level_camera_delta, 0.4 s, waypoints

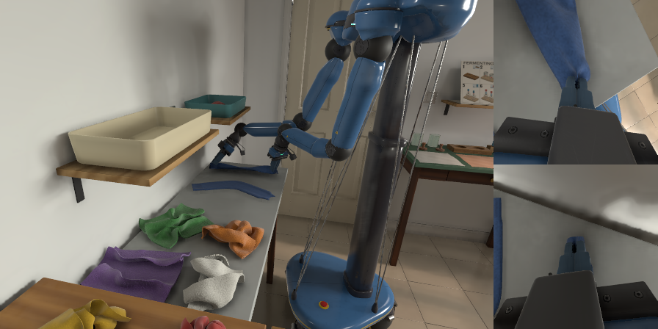R -158 527 1436, -62 76 -20, -31 0 95, 4. L 150 529 1369, -18 94 28, 84 0 54, 5. Base. Camera 577, 1 35 94, 100 -2 0

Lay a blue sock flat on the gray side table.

R492458433496500511502 L497458431505500502502 B500500500
